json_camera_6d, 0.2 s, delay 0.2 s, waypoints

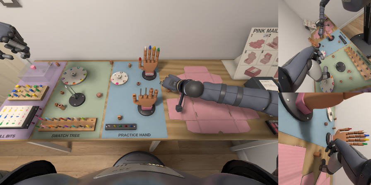R 182 -34 688, 28 5 96, -87 -41 28, 15, tips 17 25 106, 17 68 108, 7 43 74, -9 41 66, -21 39 60. L -410 -115 399, 0 56 83, -100 8 -5, 14, tips 17 -26 106, 17 -68 108, 7 -44 74, -10 -40 66, -21 -39 60. Base. Head 0 56. Camera 590, 0 -56 -83
{"right": {"position": [0.182, -0.034, 0.688], "rotation": [-0.404, 0.912, 0.074, -0.870, -0.408, 0.277], "gripper": 0.015, "thumb": [0.017, 0.025, 0.106], "index": [0.017, 0.068, 0.108], "middle": [0.007, 0.043, 0.074], "ring": [-0.009, 0.041, 0.066], "little": [-0.021, 0.039, 0.060]}, "left": {"position": [-0.410, -0.115, 0.399], "rotation": [0.089, 0.828, -0.553, -0.996, 0.076, -0.048], "gripper": 0.014, "thumb": [0.017, -0.026, 0.106], "index": [0.017, -0.068, 0.108], "middle": [0.007, -0.044, 0.074], "ring": [-0.010, -0.040, 0.066], "little": [-0.021, -0.039, 0.060]}, "base": [0.000, 0.000, 0.000], "head": [-0.002, 0.978]}

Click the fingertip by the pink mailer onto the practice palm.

{"right": {"position": [0.181, -0.021, 0.709], "rotation": [-0.403, 0.912, 0.074, -0.870, -0.407, 0.277], "gripper": 0.015, "thumb": [0.017, 0.026, 0.107], "index": [0.017, 0.067, 0.108], "middle": [0.007, 0.043, 0.074], "ring": [-0.010, 0.041, 0.066], "little": [-0.022, 0.040, 0.059]}, "left": {"position": [-0.410, -0.115, 0.399], "rotation": [0.085, 0.830, -0.551, -0.996, 0.070, -0.048], "gripper": 0.015, "thumb": [0.018, -0.026, 0.106], "index": [0.017, -0.068, 0.108], "middle": [0.007, -0.044, 0.074], "ring": [-0.010, -0.040, 0.066], "little": [-0.021, -0.039, 0.060]}, "base": [0.000, 0.000, 0.000], "head": [-0.002, 0.978]}
